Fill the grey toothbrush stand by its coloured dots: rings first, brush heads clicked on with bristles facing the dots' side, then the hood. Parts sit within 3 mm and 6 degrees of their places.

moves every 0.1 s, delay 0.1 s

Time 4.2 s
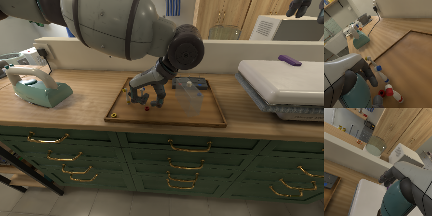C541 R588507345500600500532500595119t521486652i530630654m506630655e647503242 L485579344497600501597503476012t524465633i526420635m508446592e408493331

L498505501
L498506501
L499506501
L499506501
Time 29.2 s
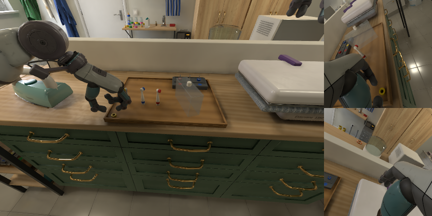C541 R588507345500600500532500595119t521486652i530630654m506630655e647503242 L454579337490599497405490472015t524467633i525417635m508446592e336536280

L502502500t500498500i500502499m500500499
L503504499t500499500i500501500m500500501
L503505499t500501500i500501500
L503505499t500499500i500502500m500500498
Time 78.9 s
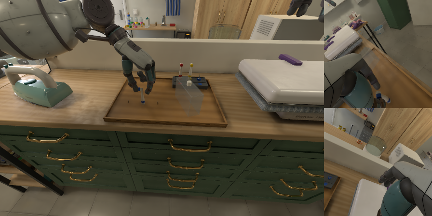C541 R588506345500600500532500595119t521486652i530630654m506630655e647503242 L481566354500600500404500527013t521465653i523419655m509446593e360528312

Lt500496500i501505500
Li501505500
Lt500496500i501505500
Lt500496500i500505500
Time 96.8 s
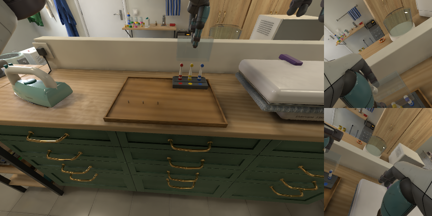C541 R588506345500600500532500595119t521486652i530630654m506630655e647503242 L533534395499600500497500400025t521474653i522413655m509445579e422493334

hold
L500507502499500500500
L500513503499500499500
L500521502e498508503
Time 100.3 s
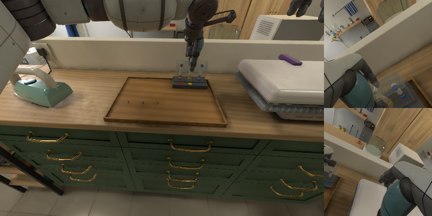C541 R588506345500600500532500595119t521486652i530630654m506630655e647503242 L533559395500600498497498400027t521475654i522412655m509445579e420504338

Lt500501500i500499500
Li500499500
Lt500503500i499497500
Lt500506500i499493500m500500504
Lt501508500i500492500m500500507
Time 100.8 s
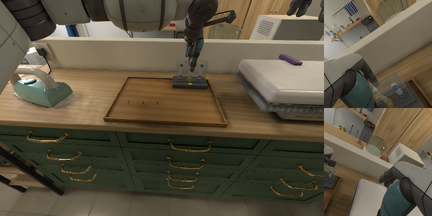C541 R588506345500600500532500595119t521486652i530630654m506630655e647503242 L533559395500600498497498400029t521477654i522411655m509445580e420504338

Lt501505500i500494500m500501509
Lt501501500m500500508
Lm500500506
L500498500i500499500
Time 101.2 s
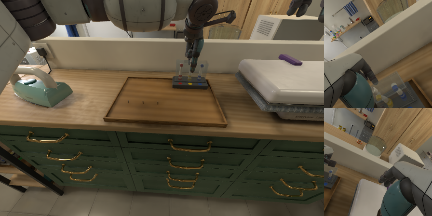C541 R588506345500600500532500595119t521486652i530630654m506630655e647503242 L533559395500600498497498400039t522484654i522403655m509446590e420504338

L500489500
L499479500t500501500i500498500m500500501e500488496
L498471499t500504500i500495500
L494468496t500508500i500492500
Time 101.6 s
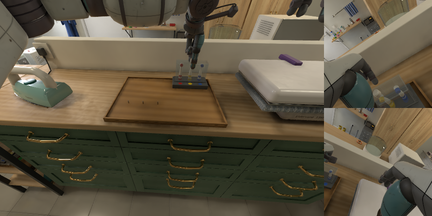C541 R588506345500600500532500595119t521486652i530630654m506630655e647503242 L533554395500600498497498400040t522483654i522401655m509446592e420502337

L483468490t500508500i500491500
L470467484e472485487
L459468479e462489485
L456470475501500500500e459503488
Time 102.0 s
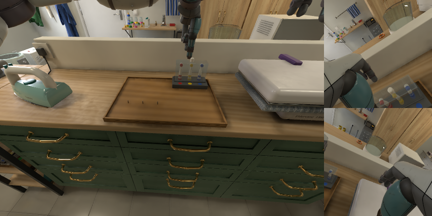C541 R588506345500600500532500595119t521486652i530630654m506630655e647503242 L525541391500600499497499400052t522491654i522392655m509446593e414496334

L455473475e459508488
L458477478e461503485
L466480482
L475485486
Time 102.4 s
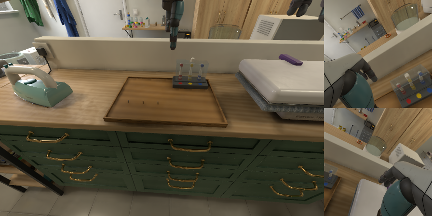C541 R588506345500600500532500595119t521486652i530630654m506630655e647503242 L508530382501600500497500400053t522492654i522392655m509446593e398497328

L486492492
hold
hold
hold
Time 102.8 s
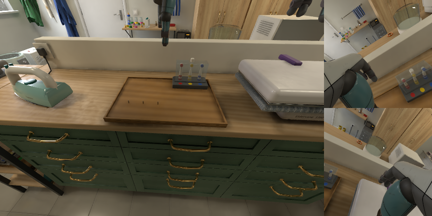C541 R588506345500600500532500595119t521486652i530630654m506630655e647503242 L503527379501600500497500400053t522492654i522392655m509446593e391497325

hold
hold
hold
hold
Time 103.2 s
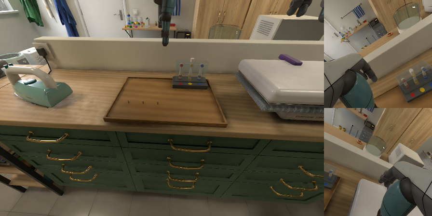C541 R588506345500600500532500595119t521486652i530630654m506630655e647503242 L503527379500600500497500400053t522492654i522392655m509446593e392497326

hold
hold
hold
hold
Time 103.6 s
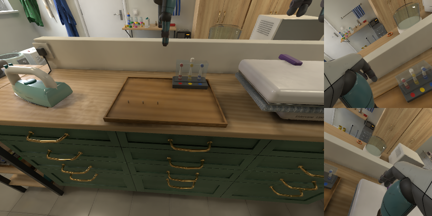C541 R588506345500600500532500595119t521486652i530630654m506630655e647503242 L503527379500600499497499400053t522492654i522392655m509446593e392497325

hold
hold
hold
hold
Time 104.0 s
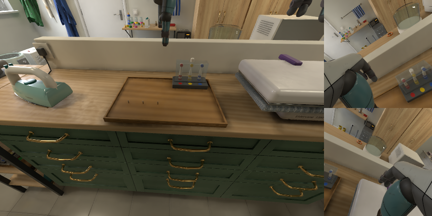C541 R588506345500600500532500595119t521486652i530630654m506630655e647503242 L503527379500600500497500400053t522492654i522392655m509446593e392497325

done
